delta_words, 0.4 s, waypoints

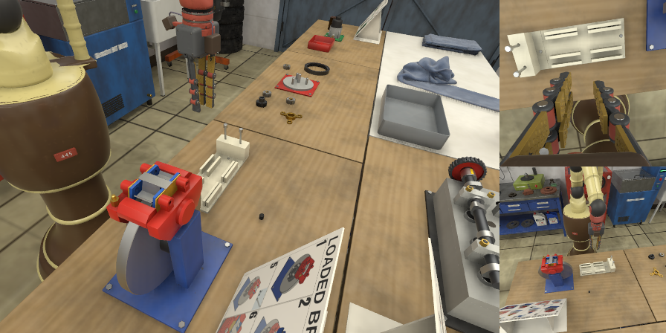R -99 340 639, -1 100 -1, -48 -1 -88, 27. Base. Camera 605, 4 65 76, 100 -7 0

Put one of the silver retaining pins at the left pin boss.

R right 48 down 97 away 124 ccw 25 B500500500
